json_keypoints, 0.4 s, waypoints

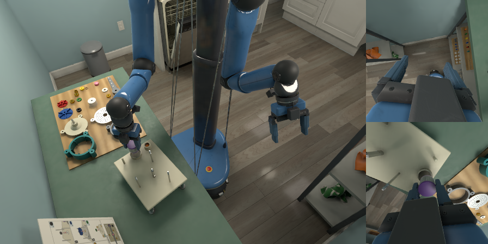R 511 -27 144, 0 0 -100, 36 -93 0, 42. L 255 497 267, 24 40 -88, 66 -73 -15, 94. Base. Camera 838 447 930, -52 -35 -78, -52 86 -4
{"right": {"points": [511.1, -27.3, 264.0, 499.6, 1.9, 144.1, 522.1, -56.4, 144.0]}, "left": {"points": [225.3, 449.3, 372.7, 292.4, 455.3, 258.2, 216.8, 539.0, 275.0]}, "base": [0.0, 0.0, 0.000]}

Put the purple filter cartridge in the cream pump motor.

{"right": {"points": [514.1, -20.0, 258.6, 504.3, 6.0, 138.8, 523.9, -44.7, 138.5]}, "left": {"points": [224.8, 448.7, 373.0, 292.0, 454.7, 258.5, 216.4, 538.4, 275.4]}, "base": [-0.1, -0.1, 0.000]}
